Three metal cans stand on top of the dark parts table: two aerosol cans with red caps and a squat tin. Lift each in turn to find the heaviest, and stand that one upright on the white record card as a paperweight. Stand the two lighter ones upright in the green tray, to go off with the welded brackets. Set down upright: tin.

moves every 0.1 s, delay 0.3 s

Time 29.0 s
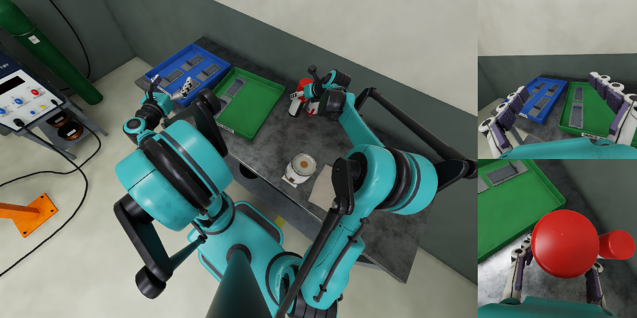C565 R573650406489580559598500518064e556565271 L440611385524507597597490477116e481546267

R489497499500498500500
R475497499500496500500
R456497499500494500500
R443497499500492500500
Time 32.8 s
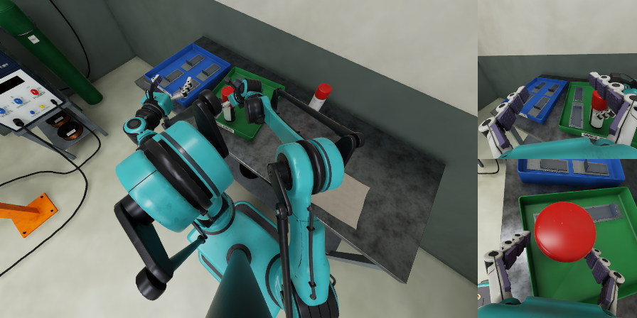C565 R490663402464580549580500560102e532568275 L440611385524507597597489477116e482546266

R567486491500509500500
R569490498500510500500
R570492502500511500500
R571493504500511500500
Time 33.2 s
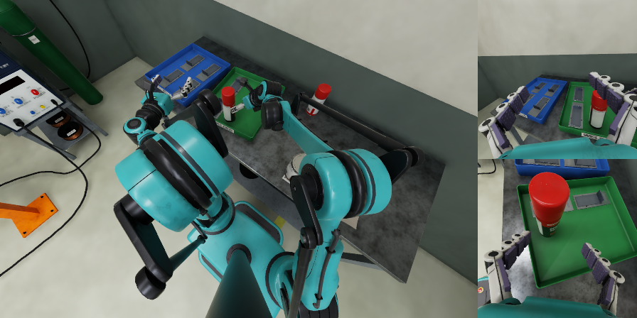C565 R509656394467579551584500554102e539560266 L440611386524507597597490477116e482546267

R571493505500511500500
R571493505500511499500
R570494505500511499500
R570494505501512499500
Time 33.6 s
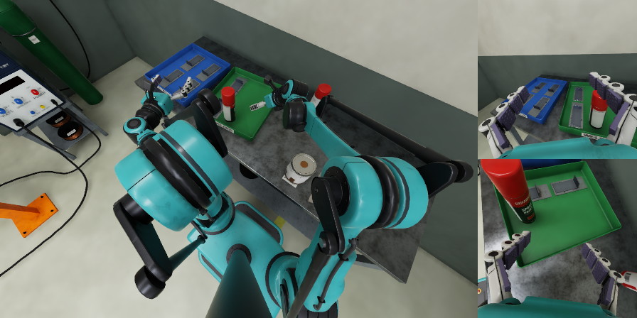C565 R530653395472579555589500545102e544559265 L440611386524507597597490476116e482546267

R570493505501512500500
R570493505501512500500
R570493505500511500500
R570494505500511499500
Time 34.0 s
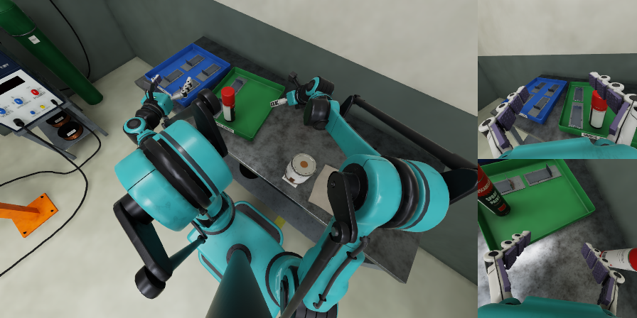C565 R554652397480579557594500533102e551560265 L440611386524507597597490476116e482546267

R570493505500511499500
R568494504501511499500
R564493504501510500500
R553495503501509500500
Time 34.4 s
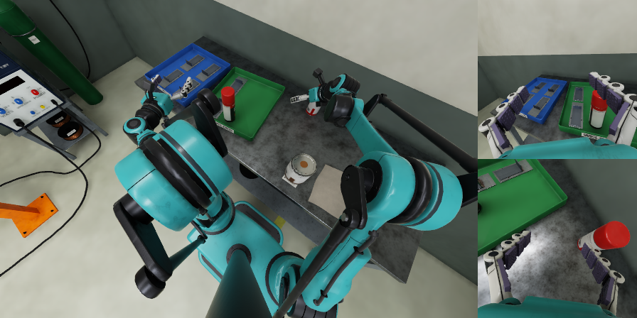C565 R581650399488579560598500518102e559563267 L440611386524507597597490476116e481546267

R538495502
R522497500500504499500
hold
hold
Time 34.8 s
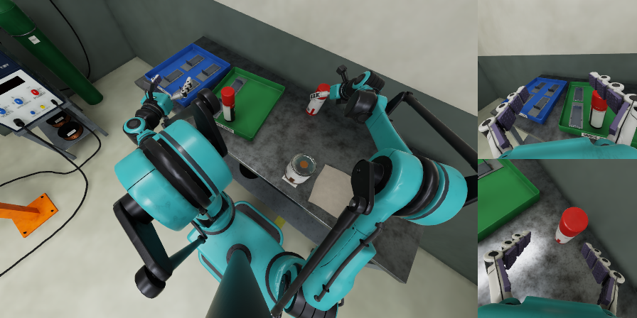C565 R600648401494579561600501508102e564566269 L439611386524507597597490477116e481546267

R501498499
hold
hold
R500508506
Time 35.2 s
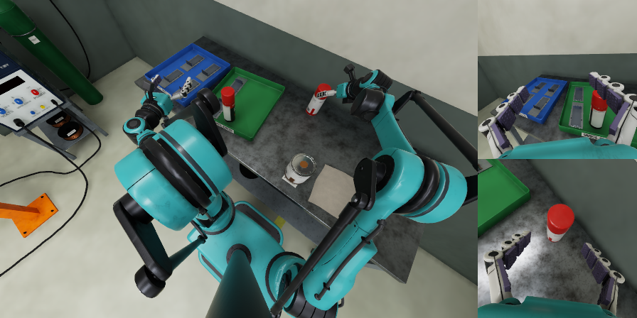C565 R606648401497579561600500505102e566567270 L439611386524507597597489477116e481546267

R499519515
R499534527
R499542534
R499545535
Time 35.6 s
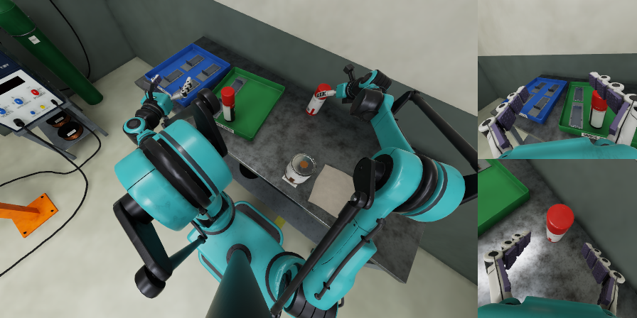C565 R606651403497579561600500505102e567569272 L439611386524507597597490477116e481546267

R498541532
R499531524
R499521516
R499510508
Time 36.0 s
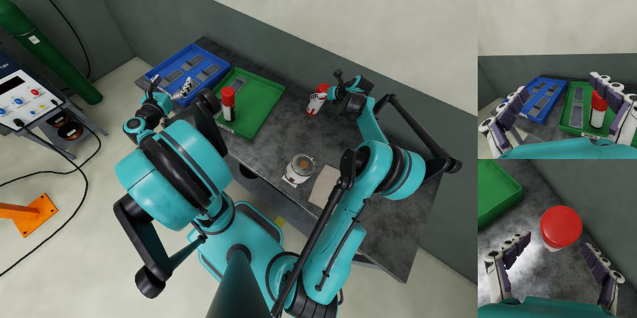C565 R606664414497579561600500505102e569578281 L439611386524507597597490477116e481546266

hold
hold
R500498499501500500460
R500498499501500500460
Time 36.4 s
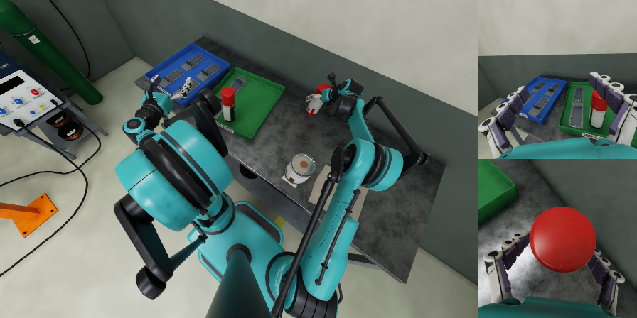C565 R605672420497579561600500505102e570588287 L439611385524507597597490477116e481546266

R501498499500500500460
hold
R500498498500500500460
R500499498500500500482
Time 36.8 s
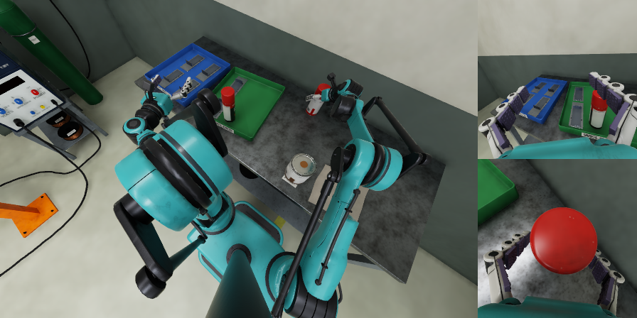C565 R605672420497579562600500505089e570588287 L439611385524507597597490477116e481546267

hold
hold
R500497498
R500490498
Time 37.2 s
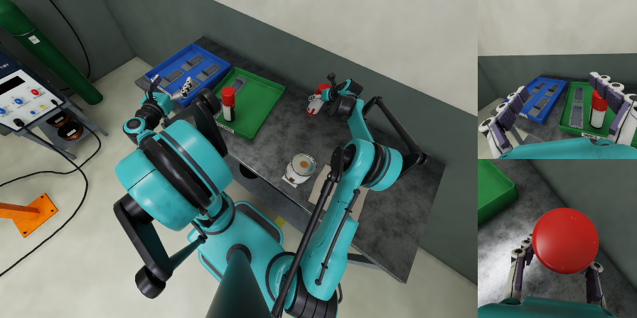C565 R605672420497579561600500505064e570588287 L439611385524507597597490477116e481546267

R500480499
R500466499
R500457498
R500457498
R500464498
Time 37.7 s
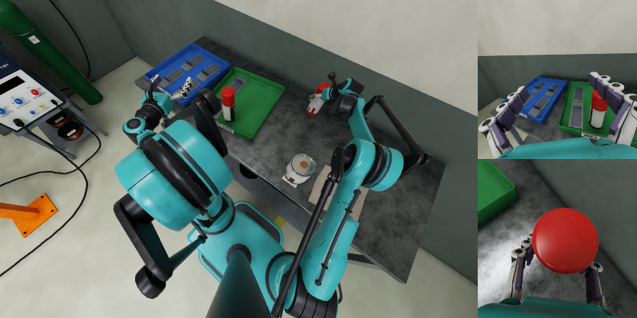C565 R605670420497579561600500505063e570587287 L439611385524507597597490477116e481546266

R500477498
hold
hold
hold
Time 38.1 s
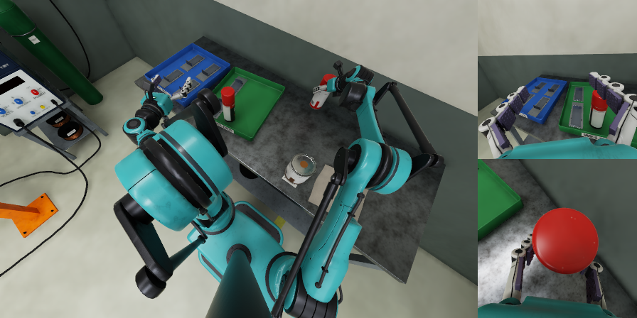C565 R605656420497579561600500505063e569582284 L439611385524507597597490477116e481546267

hold
R489497498500499500500
R476497497500497500500
R457497497500494500500
R445497496500492500500
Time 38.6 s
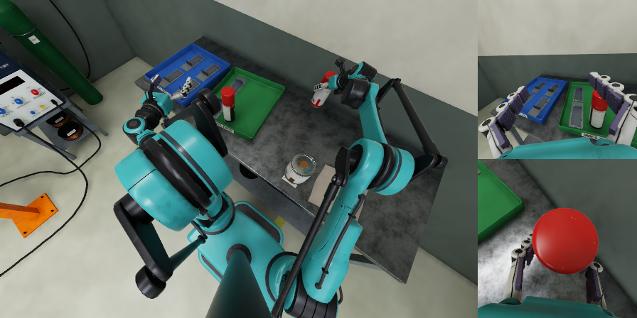C565 R605655420497579561600500505063e568581283 L439611385524507597597490477116e481546266

R436497495500491500500
R433497495500491500500
R431497495500490501500
R430497495500490501500
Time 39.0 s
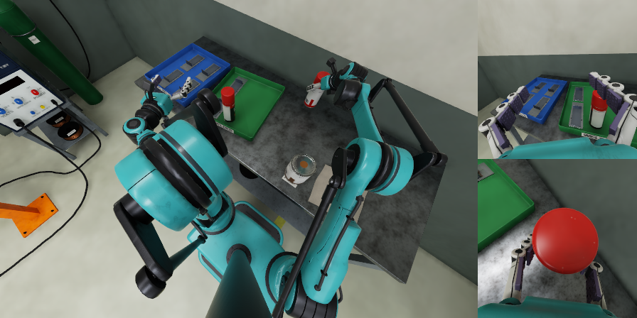C565 R591655419493579561599500512063e562577282 L439611385524507597597489477116e481546267

R430497495500490501500
R430497495500490500500
R431497494500490500500
R431498494500490500500
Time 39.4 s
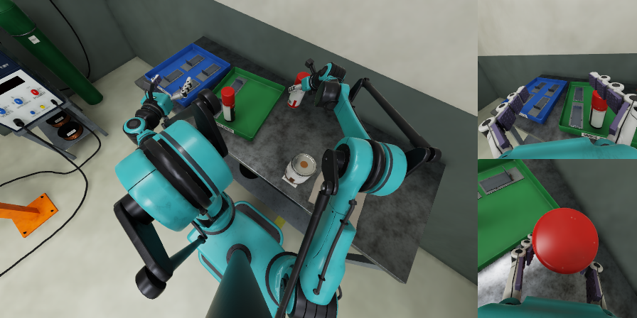C565 R567654418486579560597500523063e554573280 L440611385524507597597490477116e481546266

R431498495500490500500
R432500495500490501500
R439512495500491501500
R449525495500493501500
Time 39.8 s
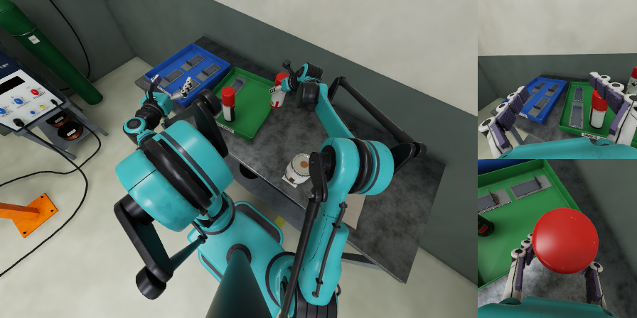C565 R543655417480579558594500534063e547571280 L440611385524507597597490477116e482546266

R467535497500495500500
R483535498
R495528498
R500519497
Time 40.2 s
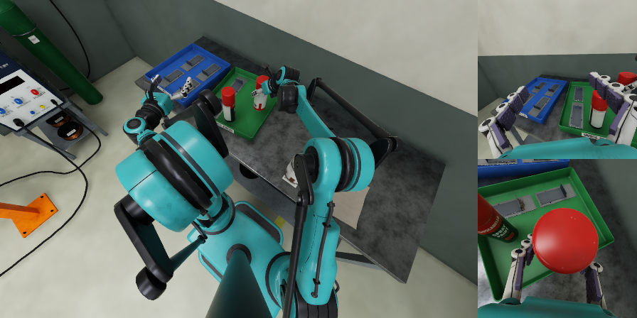C565 R523660416473579556590500543063e541574282 L440611385524507597597489477116e482546266

R500509497
hold
hold
hold
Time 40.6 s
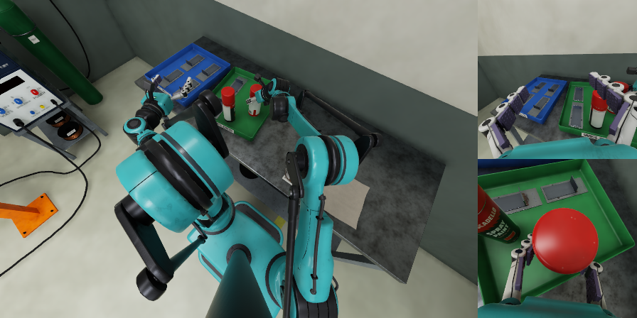C565 R520670416473579555590500544063e541577285 L440611385524507597597490477116e482546266

R500500499500500500538
hold
hold
hold
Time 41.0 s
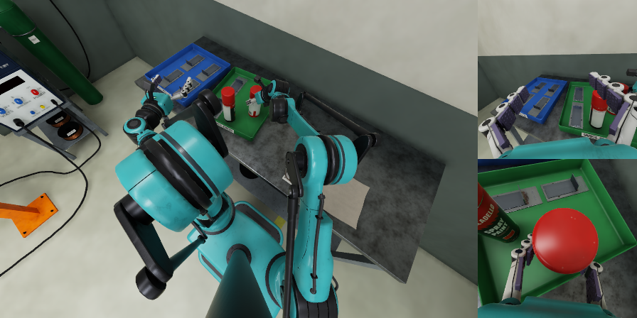C565 R520671416473579555590500544063e541577285 L440611385524507597597490477116e482546267

hold
hold
R501496498
R504489493
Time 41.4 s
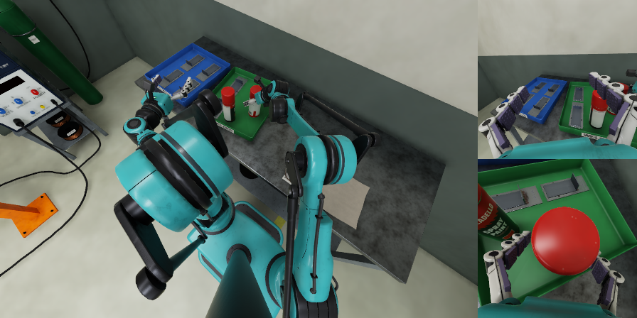C565 R520671416473579555590500544102e541578285 L440611385524507597597490477116e482546266

R507479486
R511466476
R515455468
R518448463
R519445461
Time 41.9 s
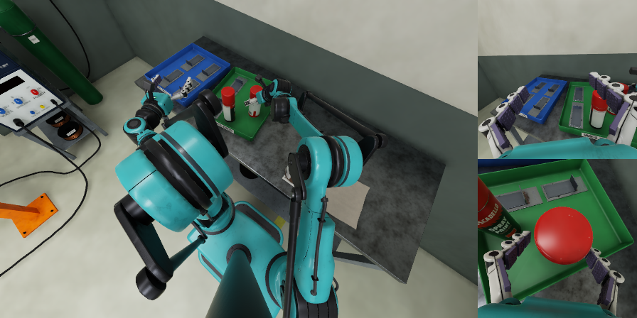C565 R522667413473579555590500544101e541575283 L440611385524507597597489477116e482546266

R519445462
R518447463
R515455469
R512465475
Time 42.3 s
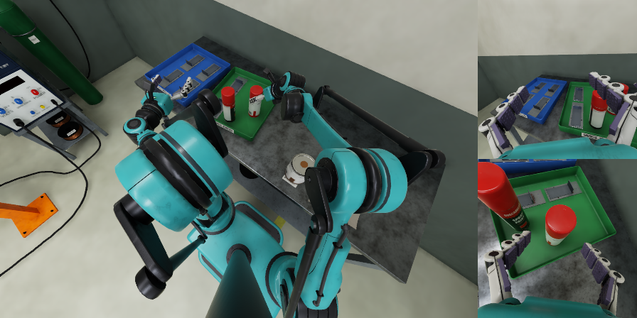C565 R528648400473579555590500544101e544560266 L440611386524507597597490477116e482546267

R507479485
hold
hold
R500498499
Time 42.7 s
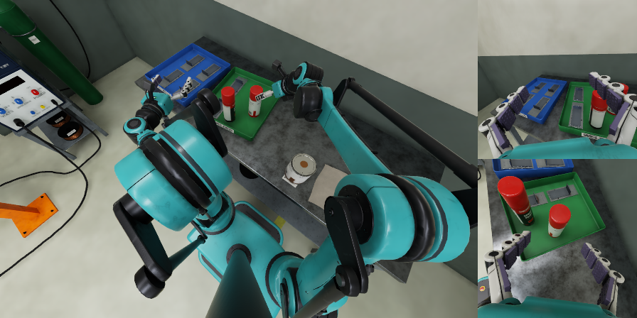C565 R532636392473579555590500544101e544554256 L440611386524507597597490477116e481546267

hold
hold
hold
hold
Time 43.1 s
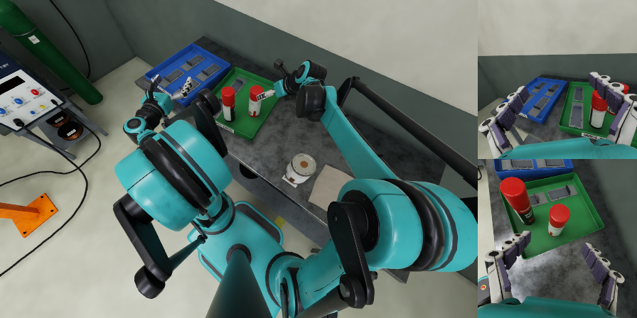C565 R533635391473579555590500544102e545554254 L440611386524507597597490477116e482546267

hold
hold
hold
hold
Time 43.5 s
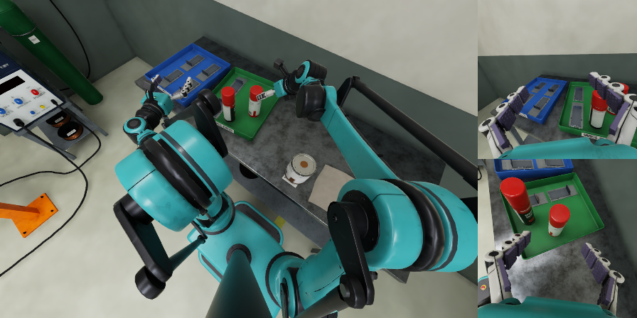C565 R533635391473579555590500544101e545554254 L440611386524507597597490477116e482546267

hold
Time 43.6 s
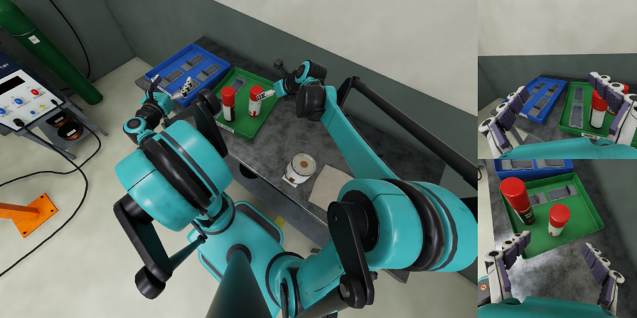C565 R533635391473579555590500544101e545554254 L440611386524507597597490477116e482546267

hold
hold
hold
hold
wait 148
done
